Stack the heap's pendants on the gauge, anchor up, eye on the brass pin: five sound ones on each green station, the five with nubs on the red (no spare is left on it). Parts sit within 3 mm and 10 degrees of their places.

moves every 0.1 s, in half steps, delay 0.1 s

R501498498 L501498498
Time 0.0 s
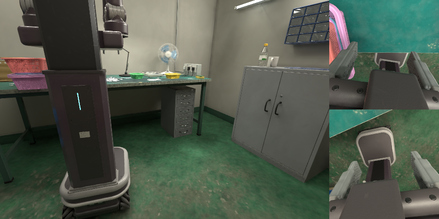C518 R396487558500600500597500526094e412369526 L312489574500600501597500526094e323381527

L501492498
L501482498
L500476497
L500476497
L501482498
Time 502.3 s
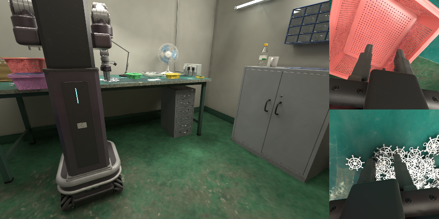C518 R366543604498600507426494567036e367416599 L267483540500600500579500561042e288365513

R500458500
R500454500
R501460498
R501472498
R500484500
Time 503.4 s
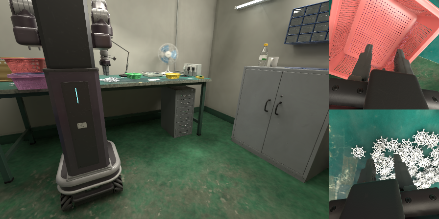C518 R364531604497600507425493566036e367405595 L267483540500600500579500561042e288365513

R392500493497482500500
R377500490497480500500
R374500490497478500500
R374500487496476499500
R373498489496478499500
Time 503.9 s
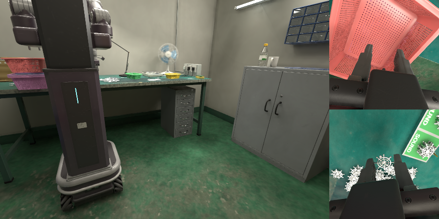C518 R336531602497600504415495553036e349407586 L267483540500600500579500561042e288365513

R374498490498478499500
R376500491498478499500
R375500493498478499500
R378500493497480500500
R388498493497480500500
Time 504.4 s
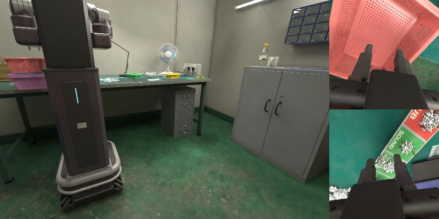C518 R302532600500600501406499534036e333416575 L267483540500600500579500561042e288364513

R405500493500482500500
R437504497502488501500
R466508499500494503500
R487506500
hold
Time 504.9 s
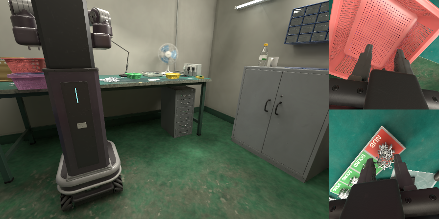C518 R280533598500600500402500522036e326430570 L266483540500600500579500561042e288364513

hold
hold
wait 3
R504498501
hold
hold
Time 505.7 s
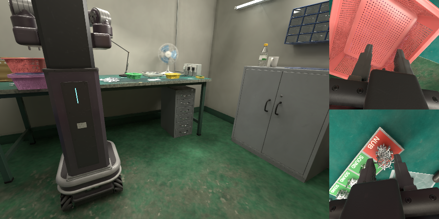C518 R280533598500600500402500522036e326431570 L267483540500600500579500561042e288364513

hold
R501498498501498498500
R500500497
R499502494
R501502496
R501504496
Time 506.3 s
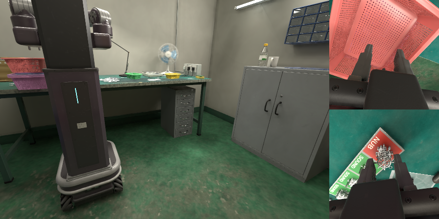C518 R280533598501600501402500521036e325432570 L266483540500600500579500561042e288364513

R501506498
R501506498
R501506498
R501508498
R503508500
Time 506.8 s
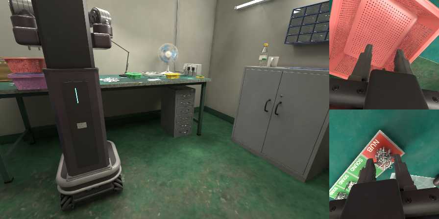C518 R280535597501600501402500521036e325434569 L267483540500600500579500561042e288364513

R503506500
R503506500
R503506500
R503506500
R503504500
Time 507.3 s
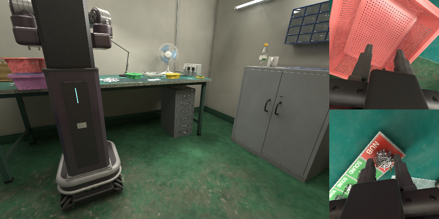C518 R280538597501600501402500521036e325436569 L267483540500600500579500561042e288364513

R501502498
R501500498
hold
hold
R503498500500500500510
R503498500500500500506
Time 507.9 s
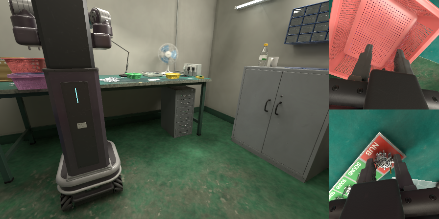C518 R280539597500600501402500521036e325437569 L267483540500600500579500561042e288364513

hold
hold
R503490500
R503478500
R501466498
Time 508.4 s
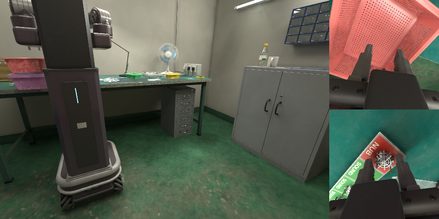C518 R280538597501600501402500521042e325437569 L266483540500600500579500561042e288365513

R501464498
R508468503500506500500
R517476510500516500500
R538484529500538500500
R569492555500568500500
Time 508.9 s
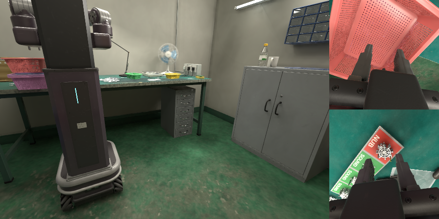C518 R281531598500600501403500526042e326428570 L266483540500600500579500561042e288365513

R587496574500588500500
R592500577501594498500
R593500576501596498500
R593500576503596500500
R593498576503594500500
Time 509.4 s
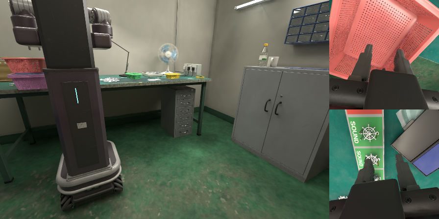C518 R302530617501600500449500586042e337423583 L267483540500600500579500561042e288365513

R593500576501594498500
R592500577500596500500
R592500577500596500500
R592500577501594498500
R590500576501594498500
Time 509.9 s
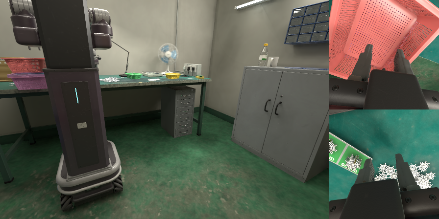C518 R327530638500600500536500593042e353425596 L267483540500600500579500561042e288364513

R582510567503590500500
R566530555503580500500
R547540538501562498500
R527534521501542498500
R511520508503522500500
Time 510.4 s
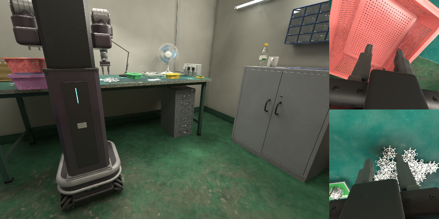C518 R346536655500600499591500542042e366438603 L267483540500600500579500561042e288364513

R503508502503508500500
hold
R500498497500500500500
hold
hold
hold
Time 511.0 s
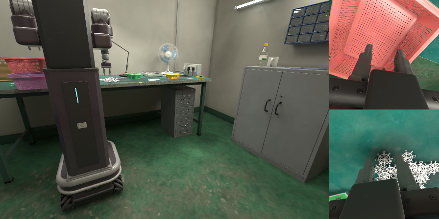C518 R348539657501600500595499532042e367442603 L267483540500600500579500561042e288364513

hold
R498496499
hold
R500498497
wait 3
R501502498
R500506500502502501500
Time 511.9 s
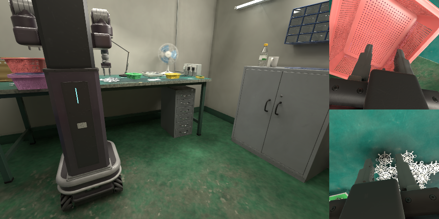C518 R347539657501600500595499532042e367442603 L267483540500600500579500561042e288364513

R500508500
R501510498
R502510497
R501508498
R500508497
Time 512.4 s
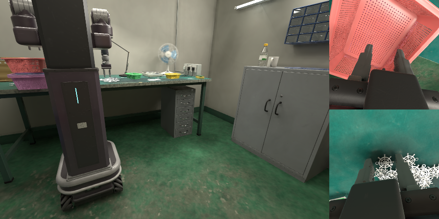C518 R347542657500600500595500531042e367445603 L267483540500600500579500561042e288364513

R500508497
R501508498
R501508498
R502508497
R501504498
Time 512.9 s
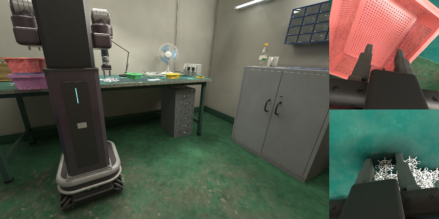C518 R347545657500600500595500531042e367449602 L267483540500600500579500561042e288364513

R501502498
R500502497
hold
R501498498
hold
hold
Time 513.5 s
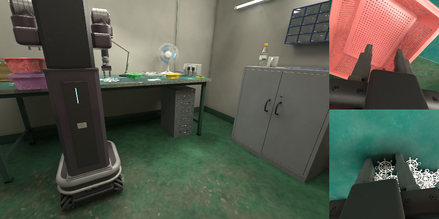C518 R347545657500600501595500531042e367450602 L267483540500600500579500561042e288364513

hold
hold
hold
R500498497500500500491
hold
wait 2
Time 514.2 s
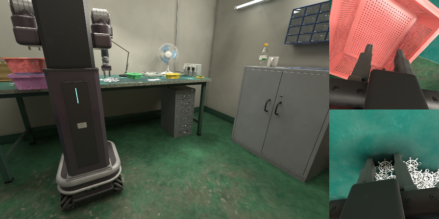C518 R347545657500600500595500531037e367450602 L267483540500600500579500561042e288364513

R502498497500500500495
R502494497
R501488498
R500474497
R501460496
R502450497
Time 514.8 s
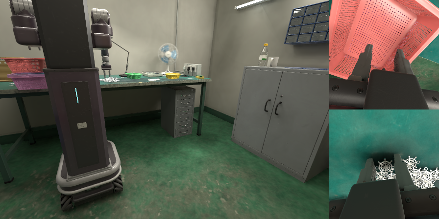C518 R347543657500600500595500531037e367447602 L267483540500600500579500561042e288364513

R501448498
R501456498
R501468498
R501482498
hold
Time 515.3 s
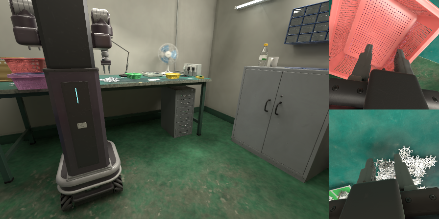C518 R347532657500600501595500531037e367434603 L267483540500600500579500561042e288364513

hold
R485498486500508500500
R467498470501518498500
R441498445501534498500
R415498423500548500500
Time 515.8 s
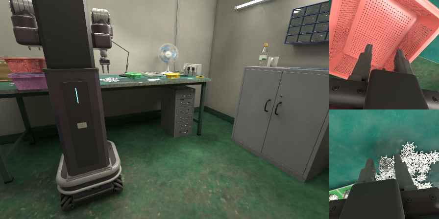C518 R344531654501600501597499525037e364432602 L267483540500600500579500561042e288364513

R404498415500554500500
R402498413499554502500
R404498412499556502500
R404498412499556502500
R402500413500556500500
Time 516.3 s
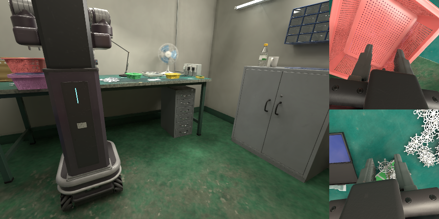C518 R319531632501600500597499477037e348425592 L267483540500600500579500561042e288364513

R402500413500556500500
R402500413500556503500
R404500415500554503500
R414500422499550502500
R424498435499544502500
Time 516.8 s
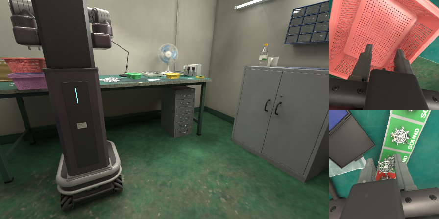C518 R293532609501600500573499431037e332426577 L267483540500600500579500561042e288364513

R449504454499530502500
R472506474502518501500
R488504489
R500500497499502502500
hold
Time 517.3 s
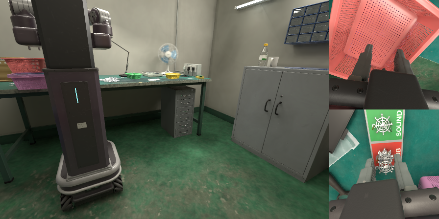C518 R280533598501600500553500415037e326431570 L266483540500600500579500561042e288364513

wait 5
R503498500
hold
hold
R503500500
R504500501
R504502501
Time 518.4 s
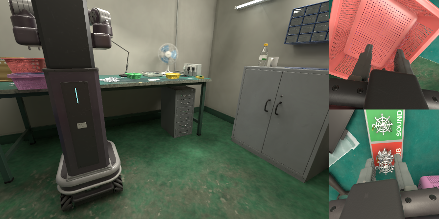C518 R281533598500600499553499415037e326432570 L267483540500600500579500561042e288364513

R507502500
R507504500
R504506501
R503508500
R503508500
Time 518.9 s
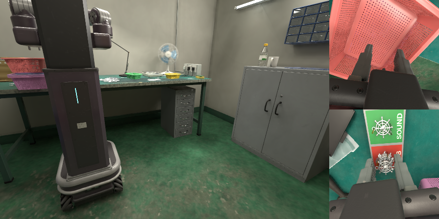C518 R281534598500600499553499415037e326433570 L267483540500600500579500561042e288364513

R503508500
R501508498
R501506498502500501500
R503504500
R503502500
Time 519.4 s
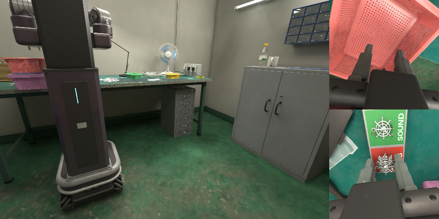C518 R281537598500600500553500415037e326435570 L267483540500600500579500561042e288364513

hold
hold
R503498500500500500510
R503498500500500500505
R501496498
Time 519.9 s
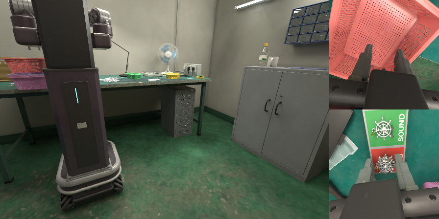C518 R281538599500600500553500415047e326435570 L267483540500600500579500561042e288364513

R502486497
R504476498
R503470500
R504472501
R513474502500504500500
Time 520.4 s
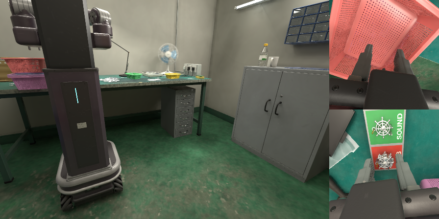C518 R281534598500600500553500415042e326431570 L267483540500600500579500561042e288365513

R532482507500510500500
R570490518499520502500
R603494526497530500500
R620496531497534500500
R623498530496534502500
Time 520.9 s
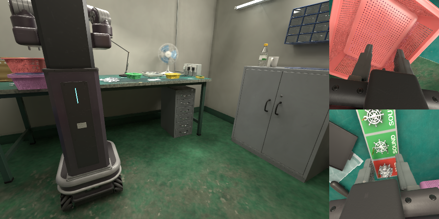C518 R295530602499600499541500409042e332420575 L266483540500600500579500561042e288365513

R623500530496534502500
R621500532497534500500
R620500531498536499500
R620498531497536500500
R620500531497534500500
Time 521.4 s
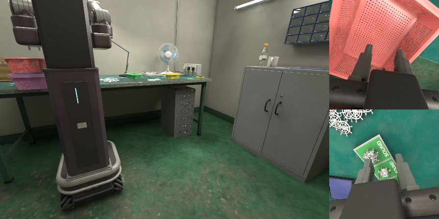C518 R327530611496600497509498400042e349411587 L267483540500600500579500561042e288365513

R623500530496534499500
R621500532496534499500
R621500532496534499500
R620500531496534499500e586500535 Le500500500
R615504530497534498500
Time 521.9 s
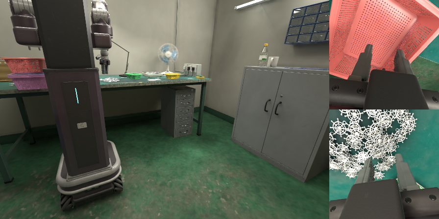C518 R360530620494600495477493403042e372409597 L267483540500600500579500561042e288365513

R595528524498532499500
R570548518498526499500
R540548510498518499500
R521534506498512499500
R509516502
